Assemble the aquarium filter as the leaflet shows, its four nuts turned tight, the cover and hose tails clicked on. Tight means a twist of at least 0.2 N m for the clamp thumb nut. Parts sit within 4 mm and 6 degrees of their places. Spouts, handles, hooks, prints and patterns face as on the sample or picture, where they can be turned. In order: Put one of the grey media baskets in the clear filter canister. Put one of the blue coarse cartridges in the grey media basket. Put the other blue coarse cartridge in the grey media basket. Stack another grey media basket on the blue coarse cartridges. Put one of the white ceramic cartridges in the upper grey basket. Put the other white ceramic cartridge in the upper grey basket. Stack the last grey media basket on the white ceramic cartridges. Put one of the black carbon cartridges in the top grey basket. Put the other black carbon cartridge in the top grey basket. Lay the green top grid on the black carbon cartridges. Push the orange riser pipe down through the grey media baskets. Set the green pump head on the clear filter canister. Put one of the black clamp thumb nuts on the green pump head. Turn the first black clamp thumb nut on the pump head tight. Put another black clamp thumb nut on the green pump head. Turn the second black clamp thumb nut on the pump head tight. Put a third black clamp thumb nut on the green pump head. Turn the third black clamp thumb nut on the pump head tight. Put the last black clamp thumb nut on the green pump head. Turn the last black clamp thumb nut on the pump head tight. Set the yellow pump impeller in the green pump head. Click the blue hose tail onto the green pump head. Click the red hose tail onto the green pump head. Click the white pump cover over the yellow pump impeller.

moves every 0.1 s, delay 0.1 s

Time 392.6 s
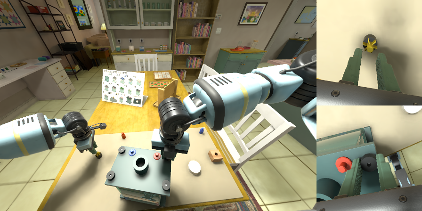C539 R510601297500600500597500475024e583523301 L417634323501600501534501406024e372557262

R501500499499551500500
R501500499500551500500
R501500499500552500500
R501500499500552500500e497491498
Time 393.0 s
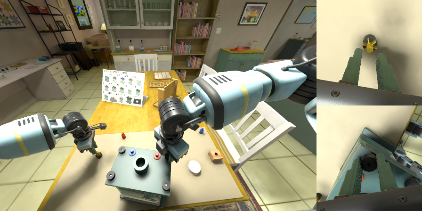C539 R510601297500600499552500415024e583521301 L417634323501600501534500406024e372558262

R501500499500552500500
R501500499499551500500
R501500499499551500500e496491497
R501500498499551499500
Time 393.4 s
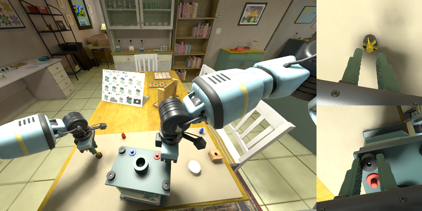C539 R510602297500600500477499403024e582518300 L417635323501600501534500406024e372558263

R501500498500552499500
R501500498500551500500e495489496
R501500498500552500500
R501500498499552500500
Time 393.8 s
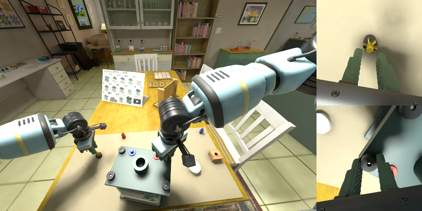C539 R510601297500600500416500446024e579513298 L417634323501600501534500406024e372558262

R500500498499551500500e494489496
R500500498499551500504
R500500498499551500500
R500500498499552500500e492487494
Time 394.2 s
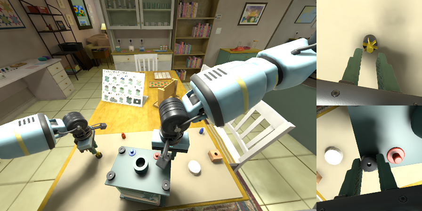C539 R510602297500600500402500520024e577509297 L417635323501600501534500406024e372558263

R500500498500549500500
R500500498500542499500
R500500498499525500500
R500500498499509500500
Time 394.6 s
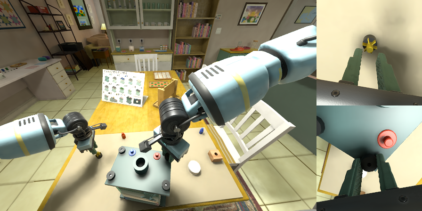C539 R510602297500600500439500580024e574503294 L417635323501600501534500406024e372558263

hold
hold
R500500498500508500500
R500500498500515500500
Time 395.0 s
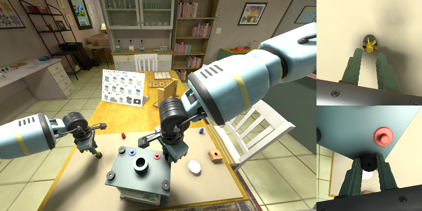C539 R510602297500600500446500584024e573503294 L417635323501600501534500406024e372558263

R500500498499511500500
hold
hold
R500500498500490500510
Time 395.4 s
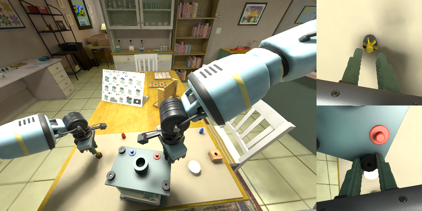C539 R510602297500600500460500592024e573502293 L417635323501600501534500406024e372558263

R500500498500480500509
R500500499499468500500
R500500500499458500500
R500500501500451500500e506511505
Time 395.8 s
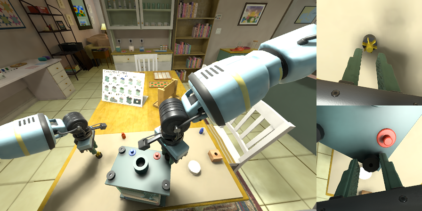C539 R510602297500600499436501577033e574504295 L417635323501600501534500406024e372558263

R500500500500448500500
R500500500500447500500
R500500500500446500500
R500500501500446501500e506511504
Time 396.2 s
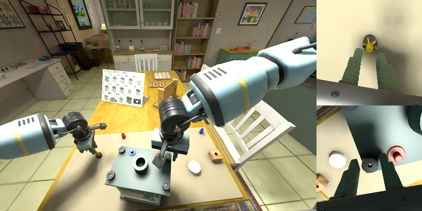C539 R510601296501600499401501511033e578509297 L417634323501600501534500406024e372558263

R500500500500446501500
R500500500500447500500
R500500500500446500500e503509503
R500500500500446500500
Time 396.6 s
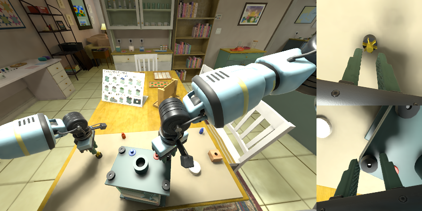C539 R510602297500600499424500435033e580515299 L417635323501600501534500406024e372558263

R500500500500446500500
R500500500500446500500e503509503
R500500500500446500500
R500500500500446500500e503507502
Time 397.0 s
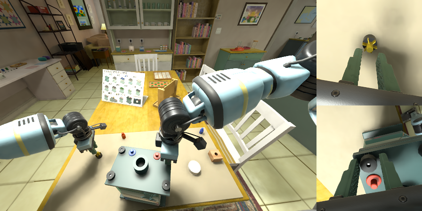C539 R510601296501600499495499400033e581518300 L417634323501600501534500406024e372558262

R500500500500446500500
R500499500500446500500
R500500500500446500500e502505501
R500501500500446500500
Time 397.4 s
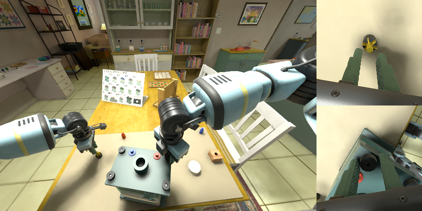C539 R510601296501600499569499427033e583522301 L417634323501600501534500406024e372558263

R500500501500446500500
R500501500499446500500
R500499500500447500500e501504501
R500500500500447500500
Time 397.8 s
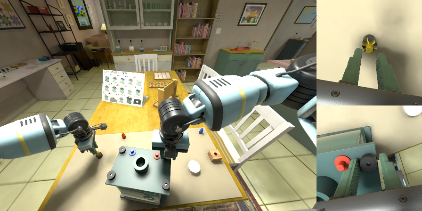C539 R510602297500600499600500501033e584526302 L417636323501600500534500406024e372558263

R500500500500446500500
R500499500500449500500e502505501
R500500500500454500500
R500500500500464500500
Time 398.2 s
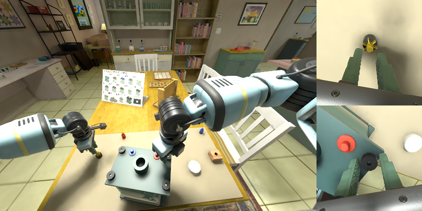C539 R510601296500600499570500571033e584528302 L417634323501600501534500406024e372558262

R500500500500477500495e500500500
R500500500500495500500
R500500500500514500495
R500501500500531500500
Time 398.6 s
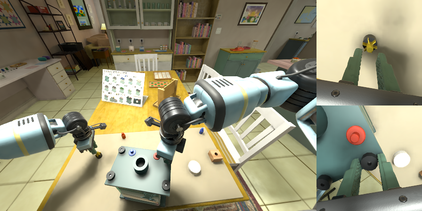C539 R510601296500600499541501591028e585528302 L417634323501600501534500406024e372558262

R500501499500542500495
R500501500500549500500e499494499
R500501500500552500495
R500501500500554500500e497491498
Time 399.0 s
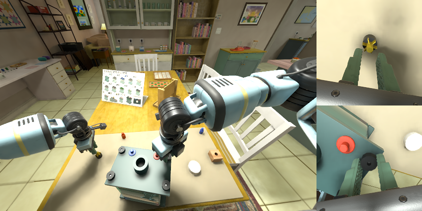C539 R510601296500600499585500553024e584527302 L417634323501600501534500406024e372558262

R500501500500555500500
R500501500500554500500
R501501500500554500500e498495499
R501501500500555500500
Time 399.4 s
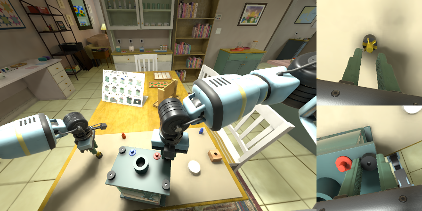C539 R509602297500600499597500476024e583525302 L417635323501600501534500406024e372558263

R501501500500555500500e497492498
R501501500500553500500
R501501499500554500500
R501501499500554500500e498491498
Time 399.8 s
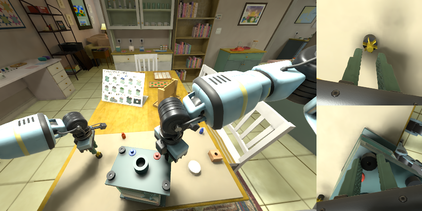C539 R509601297500600499549499413024e582521301 L417634323501600501534500406024e372558263

R501501499500554500500
R502501499500554500500
R502501499499554500500e497491497
R501501498499554500500
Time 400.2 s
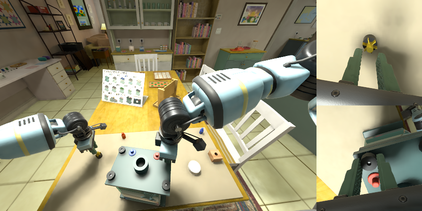C539 R509601297500600500470500405024e581518300 L417635323501600501534500406024e372558263

R501501498499554499500
R501501498499554499500e493488496
R501501498499555500500
R501501498500554500500
